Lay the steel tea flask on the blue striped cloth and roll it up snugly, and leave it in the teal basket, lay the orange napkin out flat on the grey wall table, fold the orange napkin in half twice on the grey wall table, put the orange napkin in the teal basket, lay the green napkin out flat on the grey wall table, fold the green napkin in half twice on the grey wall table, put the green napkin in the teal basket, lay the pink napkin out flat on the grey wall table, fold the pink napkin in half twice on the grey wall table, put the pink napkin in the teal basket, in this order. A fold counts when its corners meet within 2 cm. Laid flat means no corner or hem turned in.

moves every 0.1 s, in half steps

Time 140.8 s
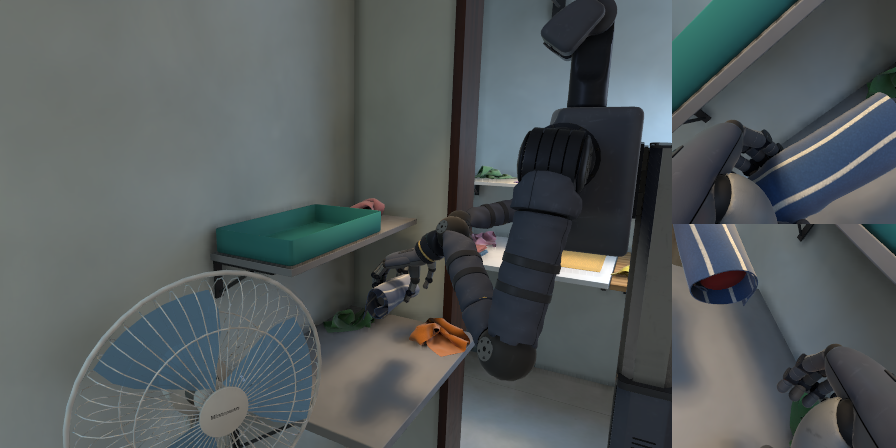C512 R558616593483598496404482479052t514514624i521580625m504580625r488581622l472583609e665558621 L535599533481597513582523448051t515485625i521418626m504420625r488422621l472424609e572595443

L472414494509500516500
L475416492508500514500
L477414493508500512500
L477414493510500513500t502470493e460488525
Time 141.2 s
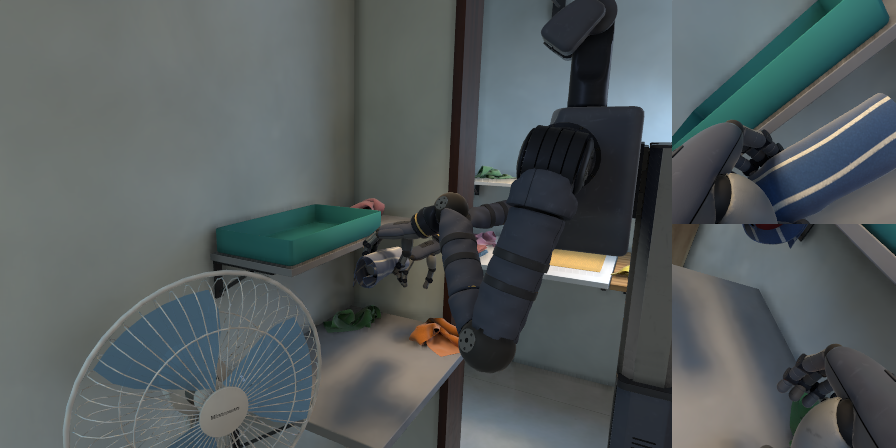C512 R558616593483598496404482479052t514514624i521580625m504580625r488581622l472583609e665558621 L528580532471594519579535449051t515485625i521418626m504420625r488422621l472424609e565593447

L474416494508500514500
L470416495506500511500
L467416498507500509500
R500500500 L464418503504500506500
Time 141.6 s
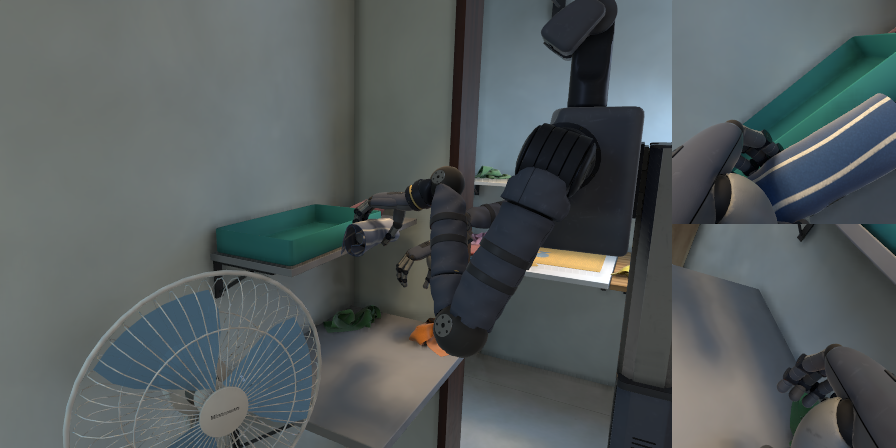C512 R558616593483598496404482479052t514514624i521580625m504580625r488581622l472583609e665558621 L522561531463590524575545451051t515485625i521419626m504420625r488422621l472424609e555590455

L461420506504500506500
L454424508
L444442512503500503500e449462532
L432460521501500503500
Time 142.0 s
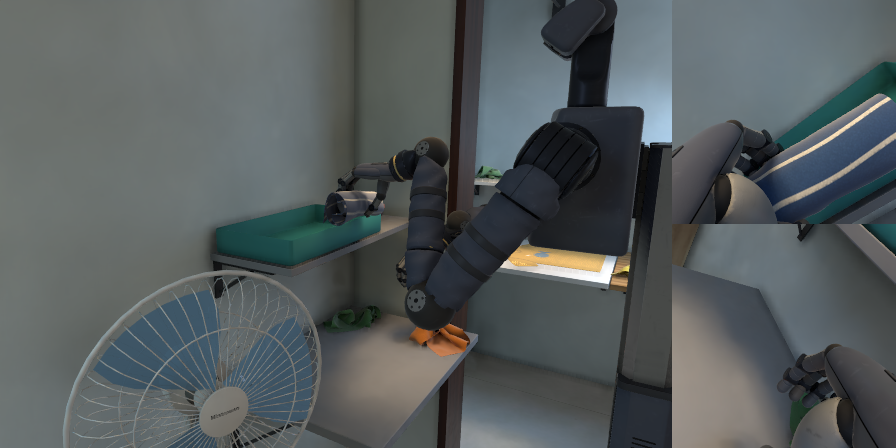C512 R558616593483598496404482479052t514514624i521580625m504580625r488581622l472583609e665558620 L511545533460588526574548452051t515485625i521419626m504420625r488422621l472424609e543582465

L423478528499500497500
L418492535497500492500
L418500539495500492500
L419500542495500492500e470464523
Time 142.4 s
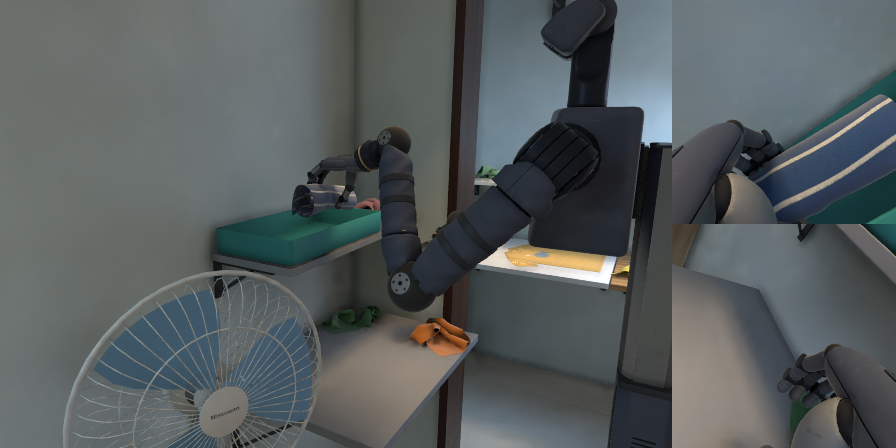C512 R558616593483598496404482479052t514514624i521580625m504580625r488581622l472583609e665558621 L493543540464591523576543451051t515485625i521419626m504420625r488422621l472424609e536575471

L421502542493500491500e457450511
L422506540492498488500e458448514
L426524540492498486500e473460524
L436540537491500484500e485470527
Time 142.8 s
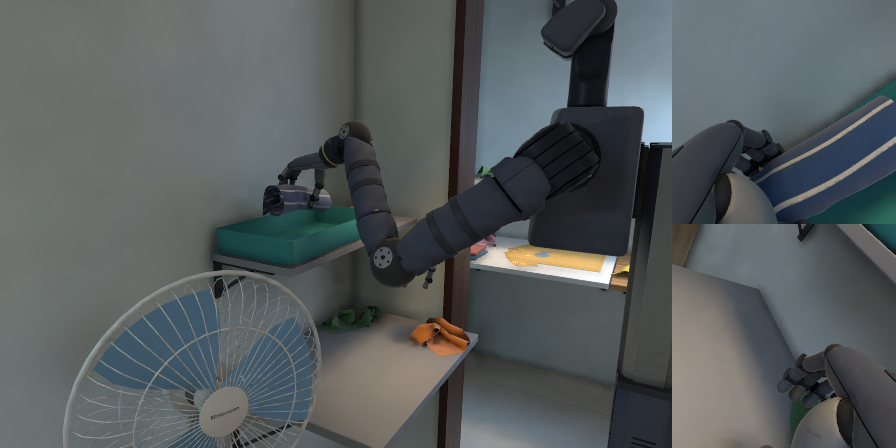C512 R558616593483598496404482479052t514514624i521580625m504580625r488581622l472583609e665558620 L476546550473595517580532449051t515485625i521419626m504420625r488422621l472424609e528564475

L454542529491500486500e486474514
L470532521495500492500e484476498
L484518507498500495500e490488494
Le497498497
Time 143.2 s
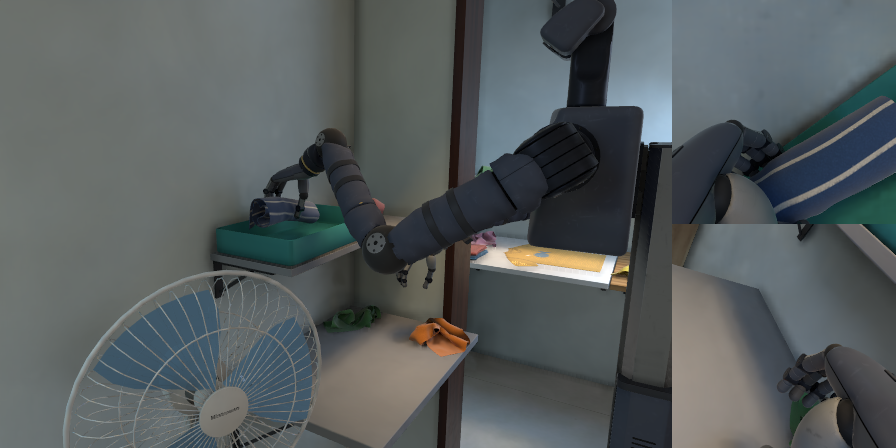C512 R558616593483598496404482479052t514514624i521580625m504580625r488581622l472583609e665558620 L469553554482598512582522447051t515485625i521419626m504420625r488422621l472424609e525559476

L503498499502500501500
hold
hold
Lr500503500
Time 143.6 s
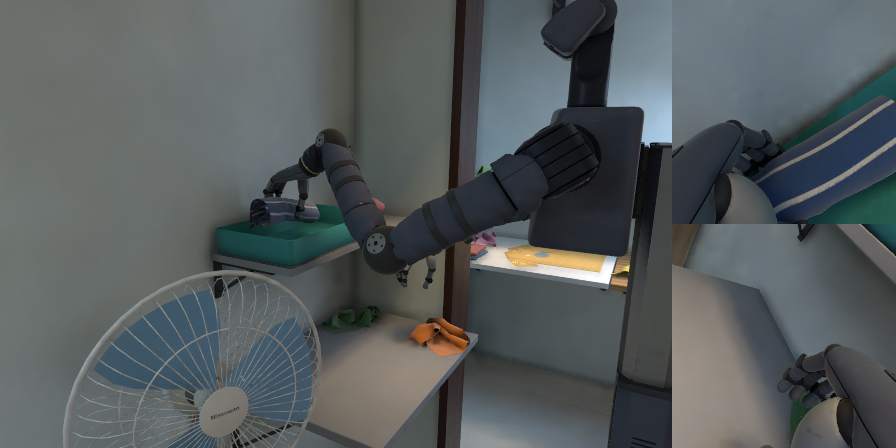C512 R558616593483598496404482479052t514514624i521580625m504580625r488581622l472583609e665558621 L469553554481597512582522447051t515485625i521419626m504420625r488422621l472424609e525559476

hold
hold
hold
hold
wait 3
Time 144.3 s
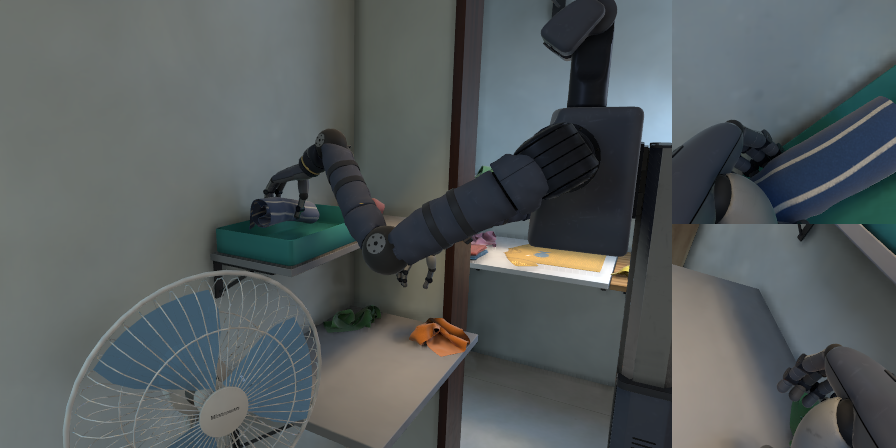C512 R558616593483598496404482479052t514514624i521580625m504580625r488581622l472583609e665558621 L469553554481597512582522447051t515485625i521419626m504420625r488423621l472424609e525559476

hold
Lr500503500
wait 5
Lr500504499
hold
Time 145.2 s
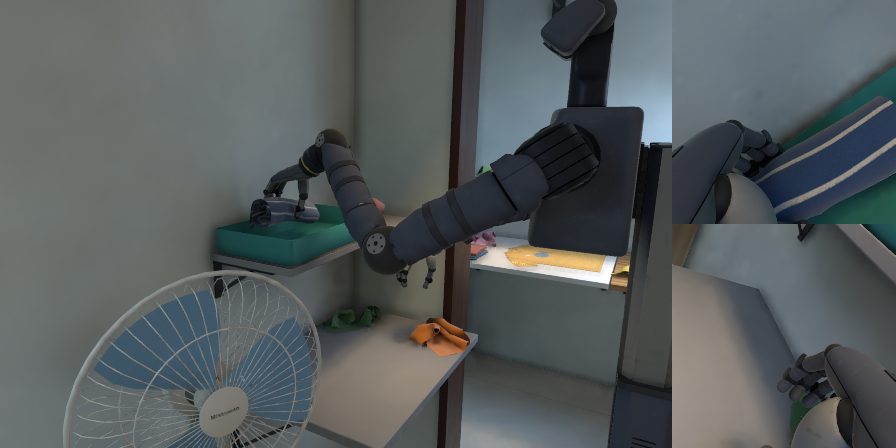C512 R558616593483598496404482479052t514514624i521580625m504580625r488581622l472583609e665558621 L469553554481597512582522447051t515485625i521419626m504420625r488423622l472424609e525559476

hold
Lr500503500
hold
hold
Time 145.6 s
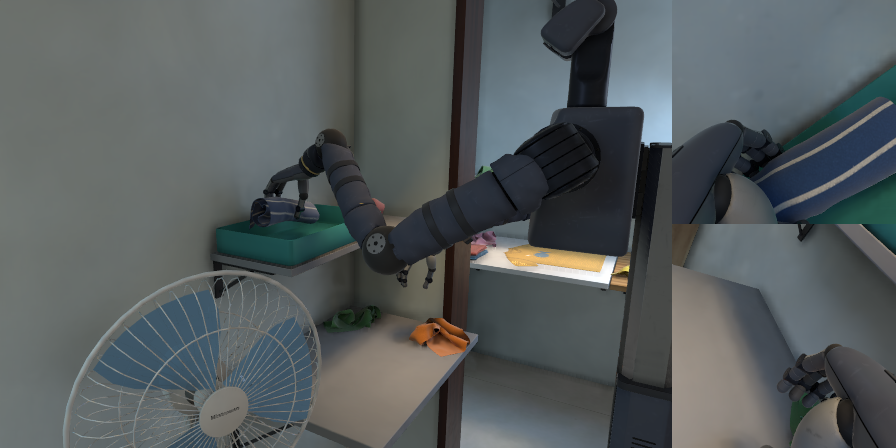C512 R558616593483598496404482479052t514514624i521580625m504580625r488581622l472583609e665558621 L469553554481597512582522447051t515485625i521418626m504420625r488423622l472424609e525559476

hold
hold
hold
hold
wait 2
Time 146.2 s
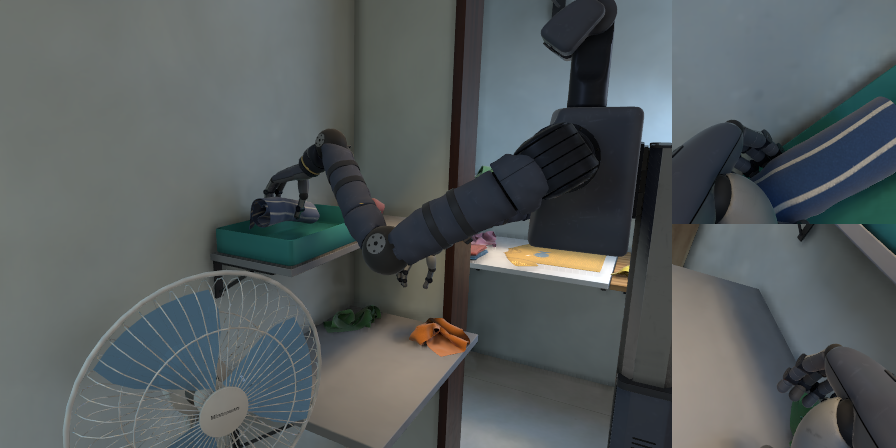C512 R558616593483598496404482479052t514514624i521580625m504580625r488581622l472583609e665558621 L469553554481597512582522447051t515485625i521418626m504420625r488423622l472424609e525559476

hold
hold
hold
hold
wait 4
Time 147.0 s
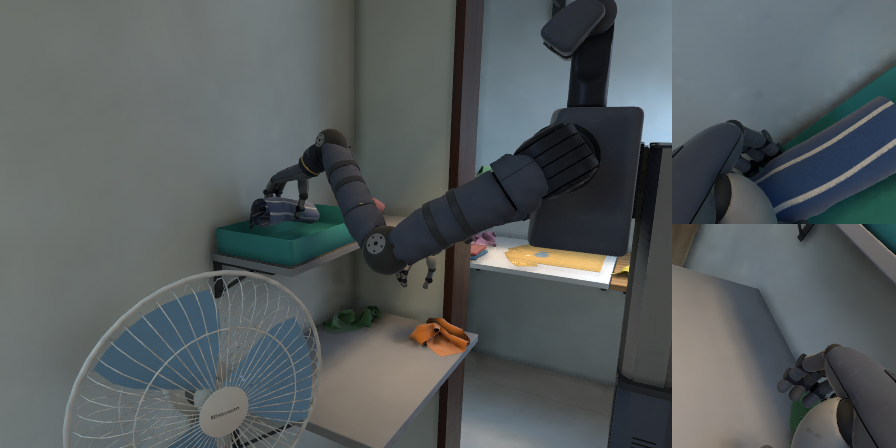C512 R558616593483598496404482479052t514514624i521580625m504580625r488581622l472583609e665558621 L469553554481597512582522447051t515485625i521419626m504420625r488423622l472424609e525559476

hold
hold
hold
hold
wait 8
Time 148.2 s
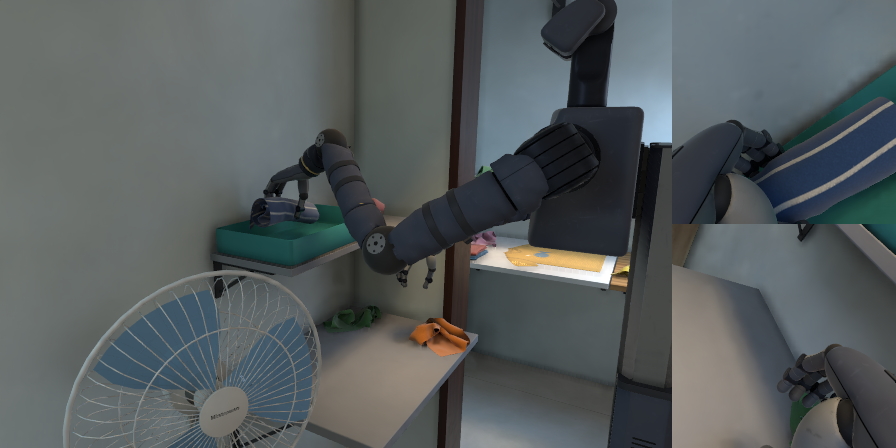C512 R558616593483598496404482479052t514514624i521580625m504580625r488581622l472583609e665558621 L469553554481597512582522447051t515485625i521419626m504420625r488423622l472424609e525559476

hold
hold
hold
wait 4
L496502500499500497500
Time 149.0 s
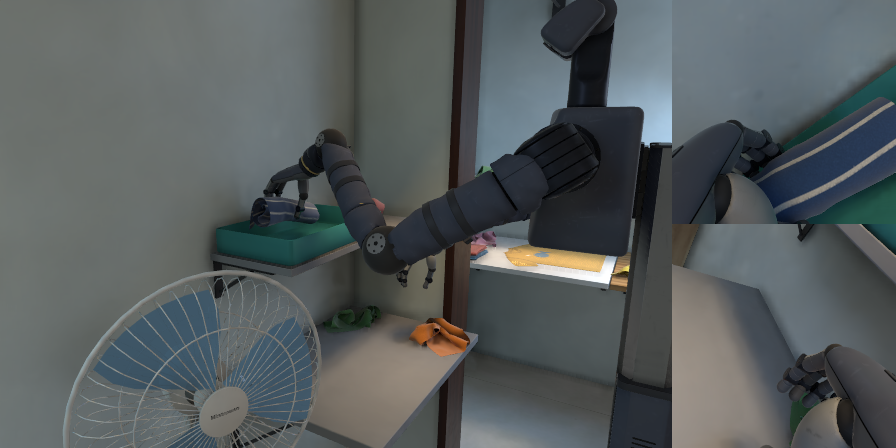C512 R558616593483598496404482479052t514514624i521580625m504580625r488581622l472583609e665558621 L469553554481597512582522447051t515485625i521419626m504420625r488423622l472424609e525559476

L490508503500500494500
L486514508502498490500
L484520509501498487500
L484524507499498485500e490482503
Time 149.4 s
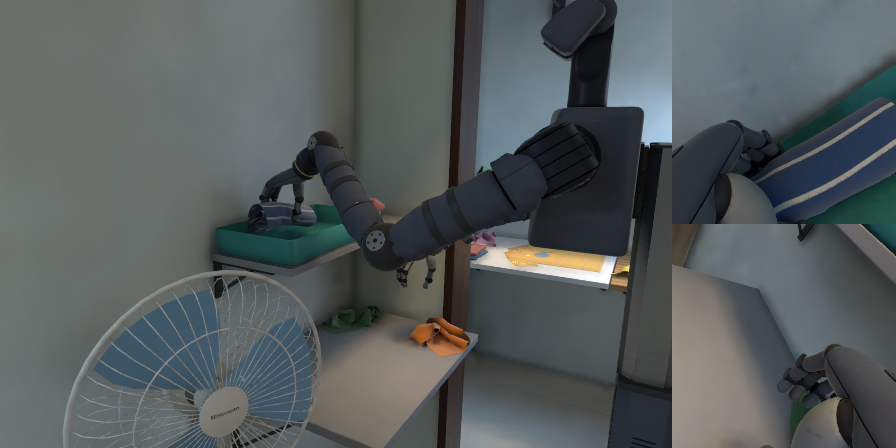C512 R558616593483598496404482479052t514514624i521580625m504580625r488581622l472583609e665558621 L466557556488599512584516448051t515485625i521419626m504420625r488423622l472424609e525558478

L485526505499498487500e487480495
L488526504498500489500e492486499
L492526505495500490500e497490507
L496522505497500492500
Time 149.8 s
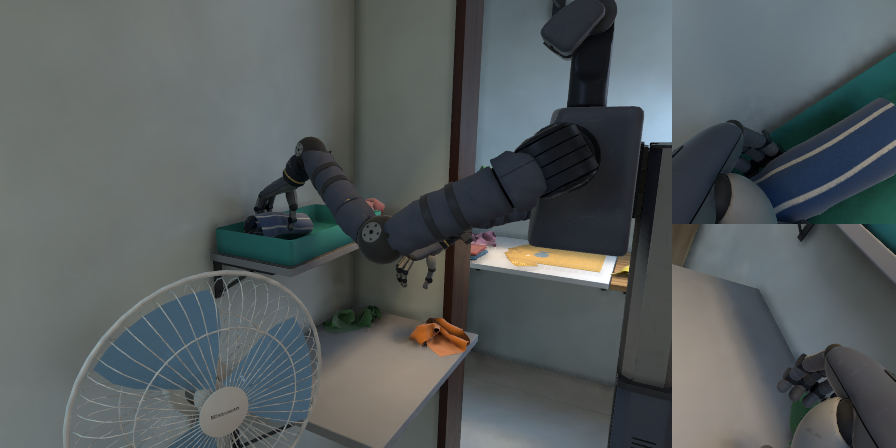C512 R558616593483598496404482479052t514514624i521580625m504580625r488581622l472583609e665558620 L464563557498600509585507448051t515485625i521419626m504420625r488423622l472424609e523554479

L499516502498500495500
L500508500
hold
hold
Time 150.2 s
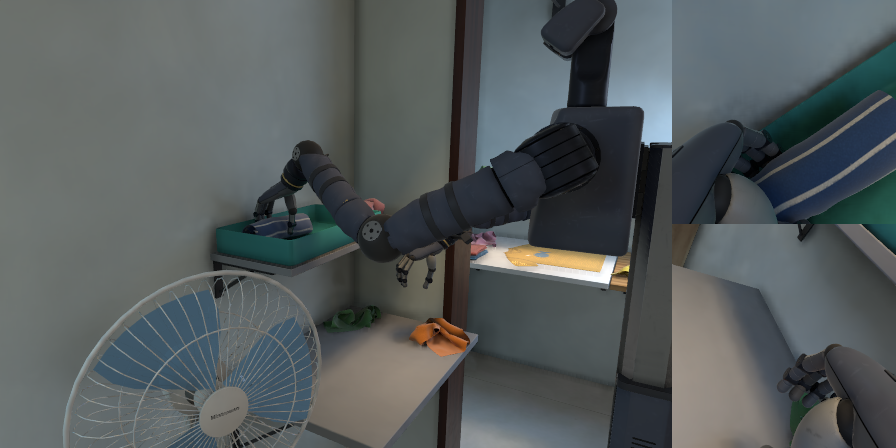C512 R558616593483598496404482479052t514514624i521580625m504580625r488581622l472583609e665558620 L464566557500600508585504448051t516485625i521419626m504420625r488423622l472424609e523554479

hold
hold
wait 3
L500500500
L500504500
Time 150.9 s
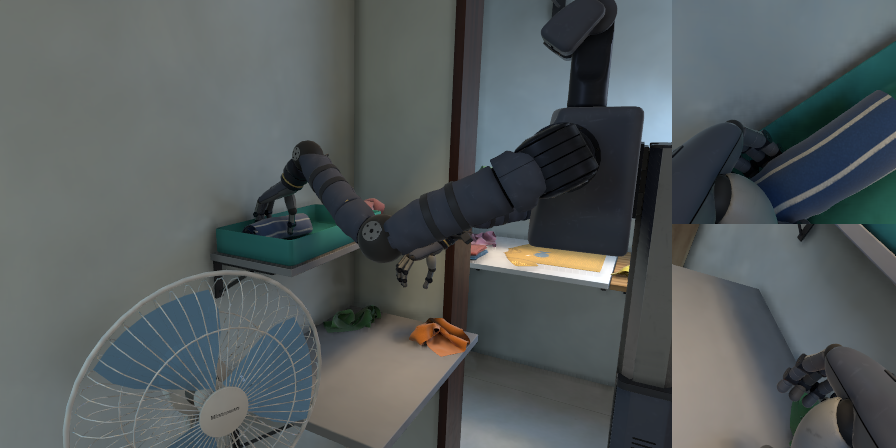C512 R558616593483598496404482479052t514514624i521580625m504580625r488581622l472583609e665558620 L463566557500600508585504448051t516485625i521419626m504420625r488423622l472424609e523554479

L500506500
L501506498i500518497
L501504498
L500504500
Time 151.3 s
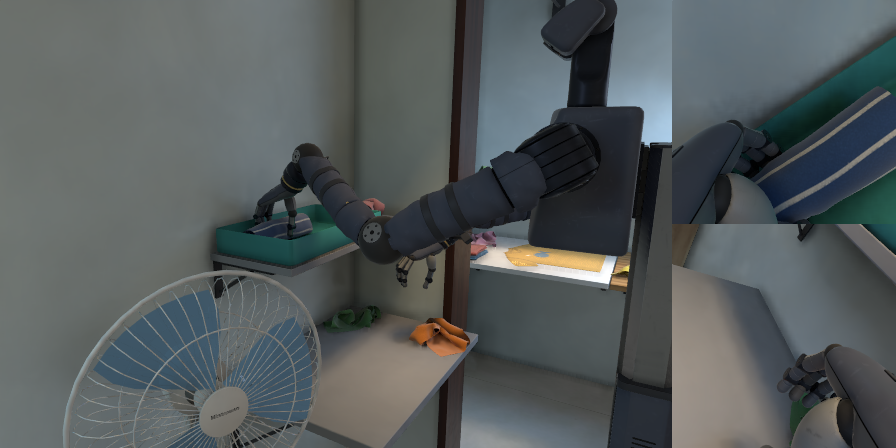C512 R558616593483598496404482479052t514514624i521580625m504580625r488581622l472583609e665558620 L463567557500600508585504448050t516485625i521419626m504420625r488422622l472424609e523555479

L500506500
L502506501
L503504499t502471493
L501504498
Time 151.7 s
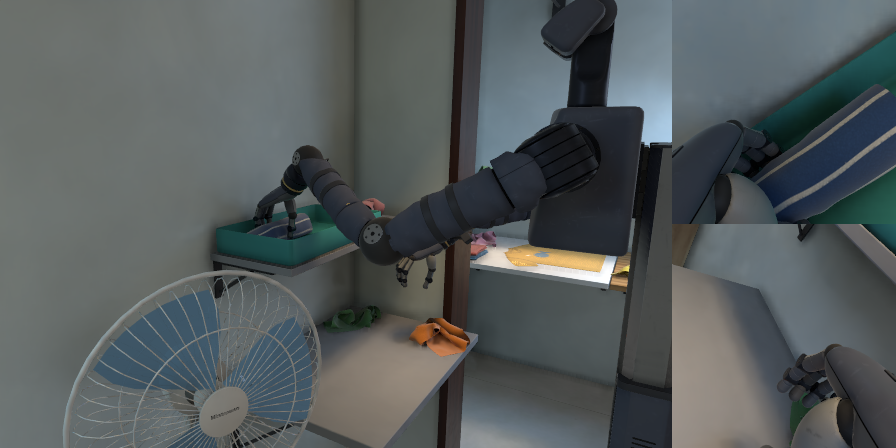C512 R558616593483598496404482479052t514514624i521580625m504580625r488581622l472583609e665558620 L464568557500600508585504448050t516485625i521419625m504420625r488422622l472424609e524556479

L500506500
L500506500
L500508500t501471493
L500510500
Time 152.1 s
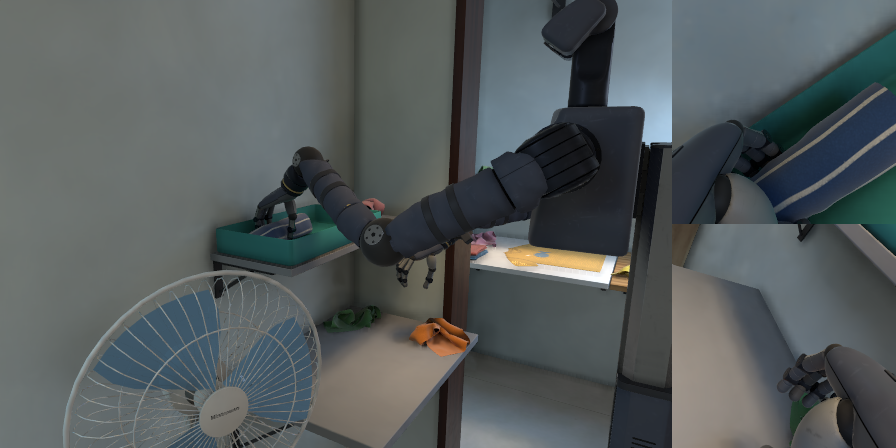C512 R558616593483598496404482479052t514514624i521580625m504580625r488581622l472583609e665558621 L463569557500600509585505448050t516485624i521419625m504420625r488422622l472424609e524556479

L500500500
hold
hold
hold
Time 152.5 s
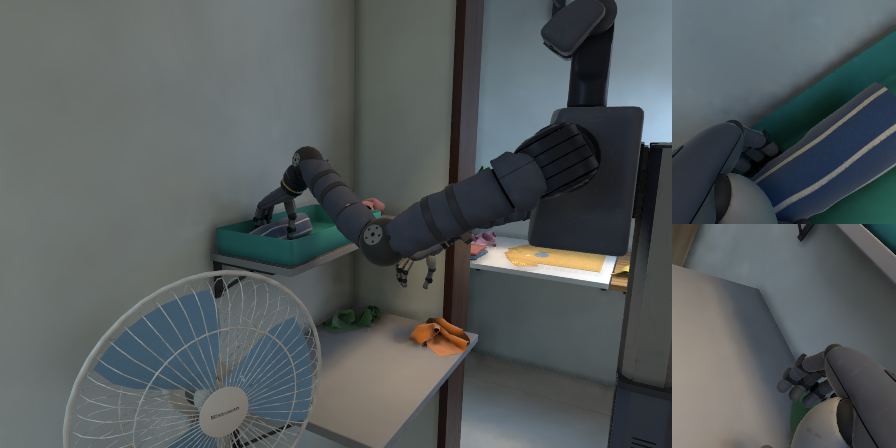C512 R558616593483598496404482479052t514514624i521580625m504580625r488581622l472583609e665558620 L463569557500600508585504448050t516485624i521419625m504420625r488422622l472424609e524556479

hold
hold
hold
hold
hold
hold
hold
L500500500
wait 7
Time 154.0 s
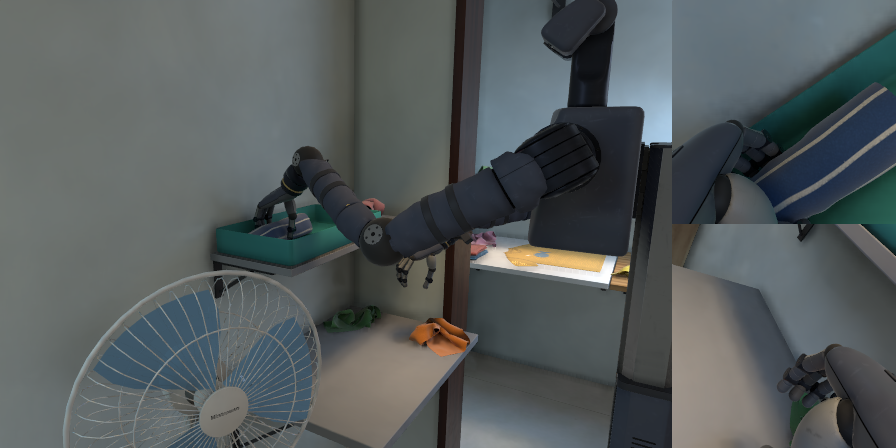C512 R558616593483598496404482479052t514514624i521580625m504580625r488581622l472583609e665558620 L463569557500600508585504448050t516485624i521419625m504420625r488422622l472424609e524556479

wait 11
L500502500
Lt501478496i500514498m500506499r500503499l500499500
Lt500493499i500505500m500501500r500498500l500494500
Lt499503500i500499500m500498500r500495500l501494500
Lt499504500i500499500m500497500l500494500
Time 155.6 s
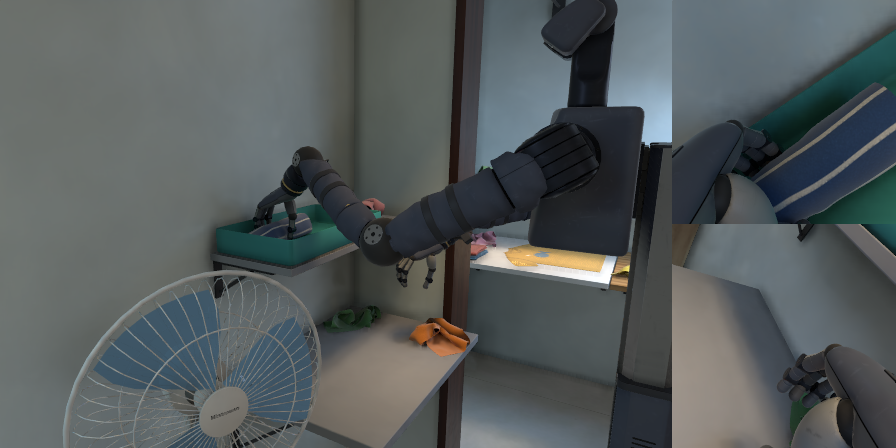C512 R558616593483598496404482479052t514514624i521580625m504580625r488581622l472583609e665558620 L463569557500600508585504448052t516486624i521418626m504419625r488420622l473419609e524556479

Lt499504500i500499500l500496500
Lt499505500i500497500m500496500r500497500l500495500
Lt500505500i500495500m500496500r500495500l500495500
Lt500503500r500496500
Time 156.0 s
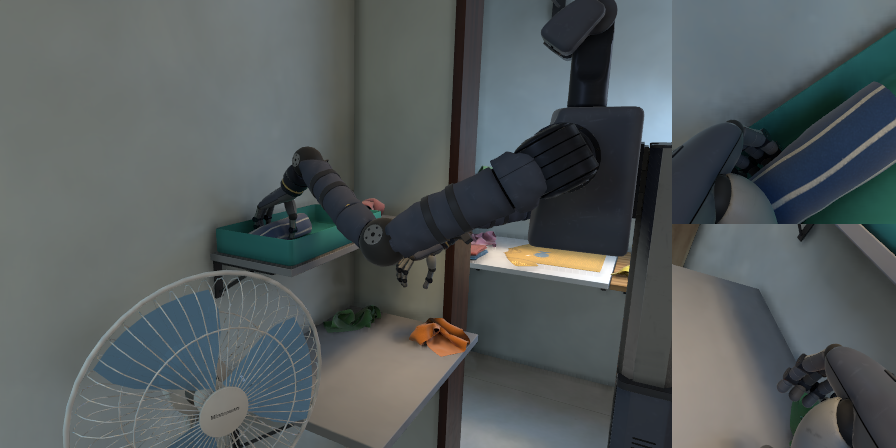C512 R558616593483598496404482479052t514514624i521580625m504580625r488581622l472583609e665558620 L463569557500600508585504448062t515492625i521415626m504415625r488415622l473412609e524556479

Li500498500
Lt500503500i500498500m500497500r500497500l500498499
hold
hold
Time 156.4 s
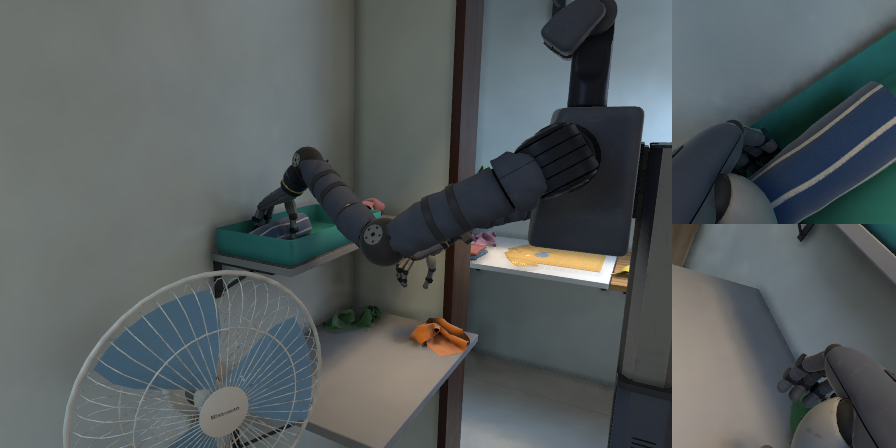C512 R558616593483598496404482479052t514514624i521580625m504580625r488581622l472583609e665558620 L463569557500600508585504448069t515495625i521411626m504411625r487411622l473412610e524556479

hold
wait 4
L503490499
L503480499
L501468498
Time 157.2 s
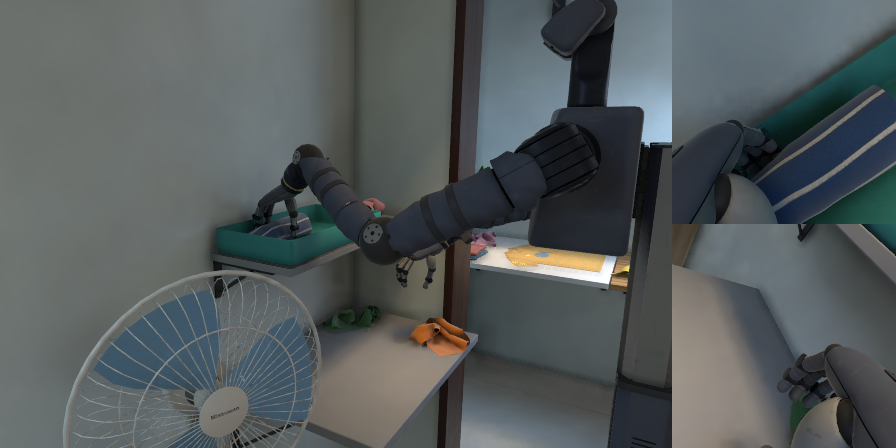C512 R558616593483598496404482479052t514514624i521580625m504580625r488581622l472583609e665558620 L464567557500600508585504448069t515495625i521411626m504411625r487411622l473412610e523555479

L503460499
L505456498499502504500
L508456497497502507500
L511460494496502509500
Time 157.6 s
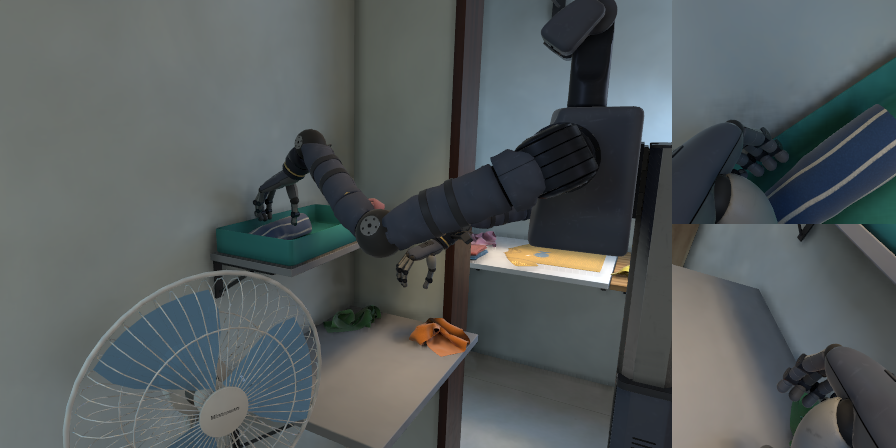C512 R558616593483598496404482479052t514514624i521580625m504580625r488581622l472583609e665558620 L465558556497600507585506447069t515495625i521411626m504411625r487411622l473412610e522552480

L511460494496502509500
L511468494497502507500
L508478495498502506500
L505490498
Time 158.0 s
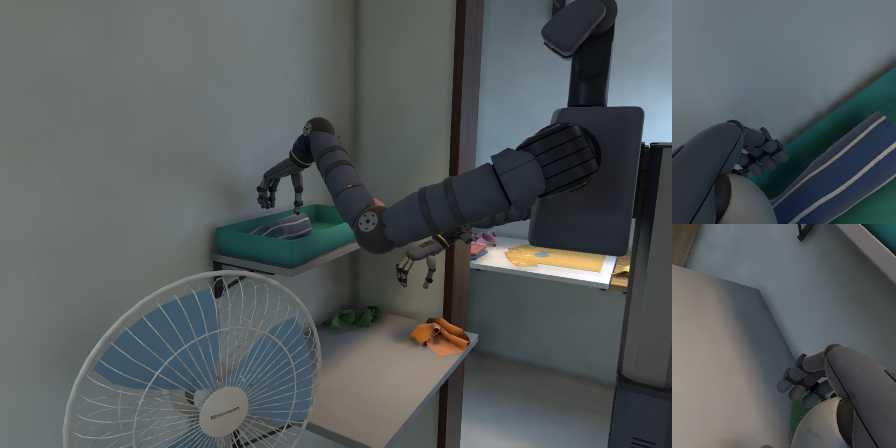C512 R558616593483598496404482479052t514514624i521580625m504580625r488581622l472583609e665558621 L467551555491599505583510446069t515495625i521411626m504411625r487411622l473412610e521550479

hold
hold
hold
B495500500
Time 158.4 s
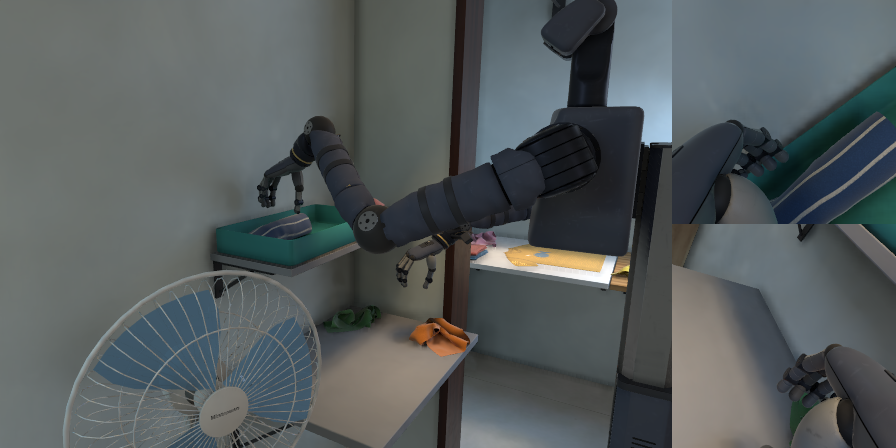C512 R558616593483598496404482479052t514514624i521580625m504580625r488581622l472583609e665558621 L467551555491599505583510446069t515495625i521411626m504411625r487411622l473412610e521550479

B483500500
B469500500
B462500500
B465500500
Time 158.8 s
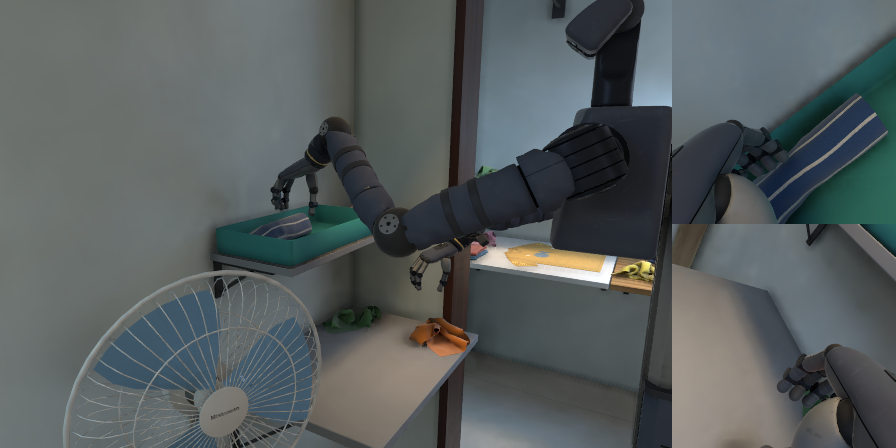C512 R570616586483598496404482479052t514514624i521580625m504580625r488581622l472583609e675558614 L479550548491599505583510446069t515495625i521411626m504411625r487411622l473412610e530550473

B477500500
hold
hold
hold
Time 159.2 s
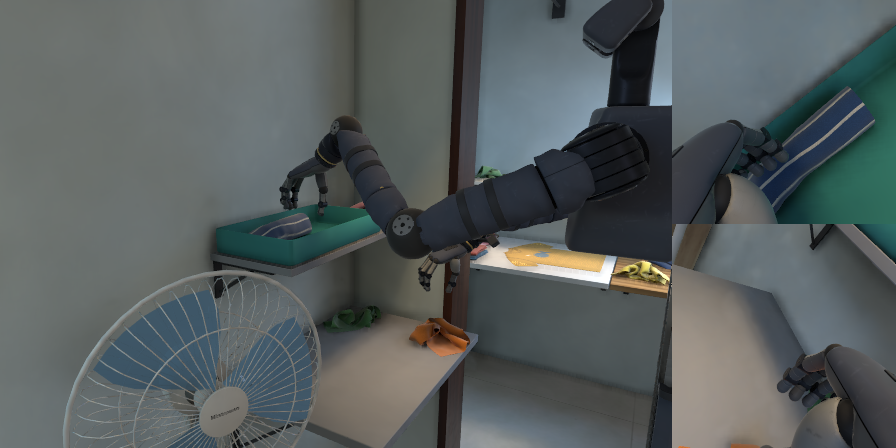C512 R572616584483598496404482479052t514514624i521580625m504580625r488581622l472583609e680558611 L481551546491600505583510446069t515495625i521411626m504411625r487411622l473412610e536550470

hold
hold
hold
hold
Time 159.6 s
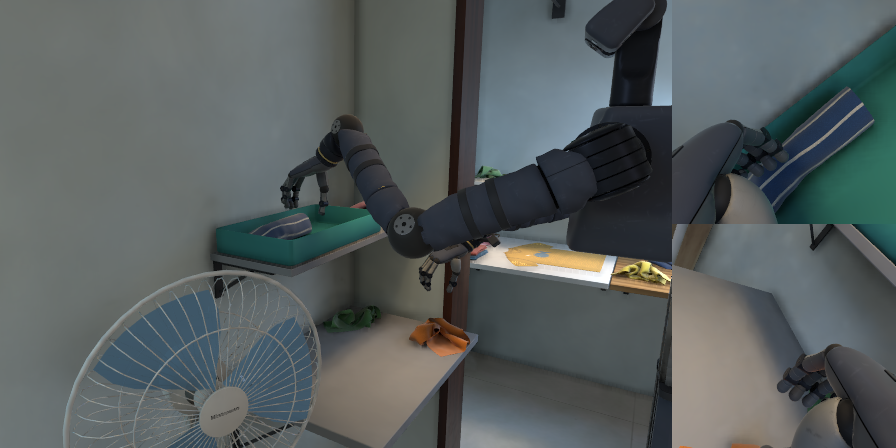C512 R573615583482598496404482479052t514514624i521580625m504580625r488581622l472583609e680558611 L483550546491599505583511446069t515495625i521411626m504411625r487411622l473412610e535550470

hold
hold
hold
Rt501499500i500501500
